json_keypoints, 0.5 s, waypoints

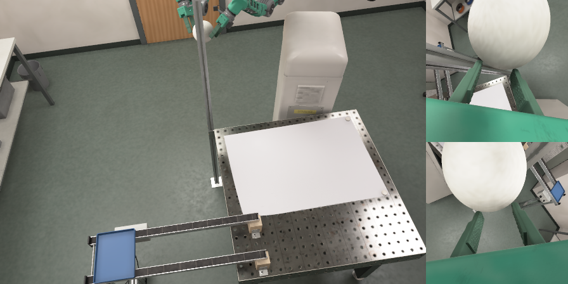R 571 -63 646, 43 49 -76, 87 0 50, 55. L 570 63 647, 43 -50 -75, -87 0 -50, 55. Base. Camera 1955 794 1828, -50 -29 -81, -42 90 -6
{"right": {"points": [519.2, -122.0, 736.4, 538.2, -63.2, 626.9, 603.6, -63.1, 664.2]}, "left": {"points": [518.0, 122.8, 737.5, 537.4, 63.5, 628.3, 602.5, 63.1, 666.0]}, "base": [0.0, 0.0, 0.000]}

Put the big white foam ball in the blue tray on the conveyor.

{"right": {"points": [518.6, -120.8, 735.0, 537.7, -61.3, 625.9, 603.0, -61.4, 663.2]}, "left": {"points": [517.2, 120.9, 736.2, 536.4, 61.0, 627.3, 601.5, 60.6, 664.9]}, "base": [2.1, -4.5, -0.002]}
